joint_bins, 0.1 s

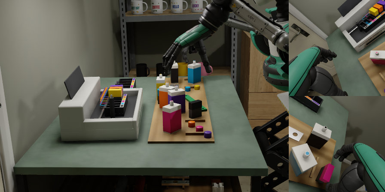R joints 137 121 -107 122 75 -73 12, 389 -504 101, -1 0 -100, 99 -17 -1, 63, tips 15 8 124, 24 86 126, 6 86 125, -10 41 66, -21 39 59. L joints 95 88 -46 131 88 -89 42, 427 300 247, 0 0 -100, -100 0 0, 96, tips 15 12 123, 21 -106 124, 4 -106 125, -13 -107 122, -28 -104 102. Torso joints 163. Base. Camera 433 1466 528, 10 -95 -29, -99 -9 -4

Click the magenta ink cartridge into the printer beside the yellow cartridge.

126 129 124 127 126 133 128 149 128 130 128 129 126 128 128 126 128 128 128 128 128 128 128 128 128 128 128 128 128 128 255 128 128 128 128 128 128 128 128 128 128 128 128 128 128 128 128 128 128 128
